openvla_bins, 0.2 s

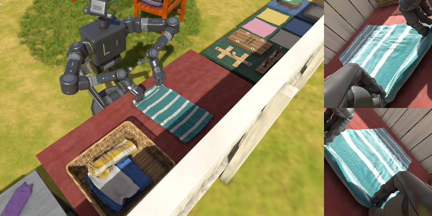R -158 -65 1483, 3 65 76, 91 29 -29, 4, tips 16 34 125, 21 53 126, 7 53 126, -13 48 122, -27 49 109. L -33 -172 1569, 3 65 76, -44 -67 59, 0, tips 12 -39 125, 22 -51 126, 3 -51 127, -12 -47 122, -28 -49 109. Base. Camera 1951, 2 -61 -79

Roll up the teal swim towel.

129 128 127 133 125 131 0 128 128 128 128 128 128 128 128 128 128 128 128 128 128 128 129 128 127 132 124 131 1 128 128 128 128 128 128 128 128 128 128 128 128 128 128 128 128 128 128
